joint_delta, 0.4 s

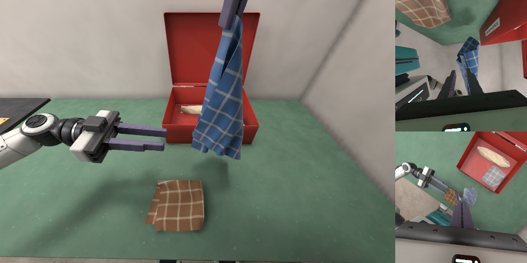R joints 129 15 -81 61 126 -113 -142, 426 -50 1247, -1 20 -98, 39 -90 -19, 2. L joints 37 69 -44 117 152 -51 -81, 377 92 1019, 0 -99 -12, 100 0 0, 33. Torso joints 310. Base. Head 0 46. Camera 151 0 1280, 70 0 -72, 0 -100 0

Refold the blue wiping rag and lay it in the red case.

R491496518495493480407498 L504492497520491518514500 B500500500 E500501
